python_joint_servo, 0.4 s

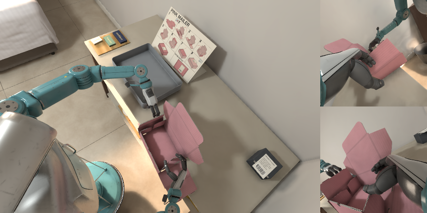R joints 7 17 11 97 100 -51 -4, 506 -207 882, 19 97 -16, 97 -16 18, 52, tips 17 14 124, 21 80 125, 5 83 125. L joints 80 22 -68 57 118 -72 -74, 572 56 919, -4 -28 -96, 13 95 -28, 57, tips 15 -11 124, 21 -82 125, 4 -84 126. Torso joints 263. Base. Camera 304 -245 1767, 34 31 -89, 79 -60 9
right.servo_j([0.121, 0.295, 0.187, 1.689, 1.741, -0.897, -0.064])
right.gripper.move(0.052)
right.move_thumb(0.017, 0.014, 0.124)
right.move_index(0.021, 0.080, 0.125)
right.move_middle(0.005, 0.083, 0.125)
left.servo_j([1.399, 0.388, -1.184, 1.003, 2.054, -1.265, -1.283])
left.gripper.move(0.057)
left.move_thumb(0.015, -0.011, 0.124)
left.move_index(0.021, -0.082, 0.125)
left.move_middle(0.004, -0.084, 0.126)
torso.move(0.263)
base.move(0.000, 0.000, 0.000)

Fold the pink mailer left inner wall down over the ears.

right.servo_j([0.116, 0.303, 0.179, 1.690, 1.728, -0.895, -0.038])
right.gripper.move(0.043)
right.move_thumb(0.015, 0.018, 0.124)
right.move_index(0.021, 0.077, 0.125)
right.move_middle(0.004, 0.079, 0.125)
left.servo_j([1.391, 0.351, -1.190, 1.013, 2.027, -1.229, -1.251])
left.gripper.move(0.056)
left.move_middle(0.004, -0.082, 0.126)
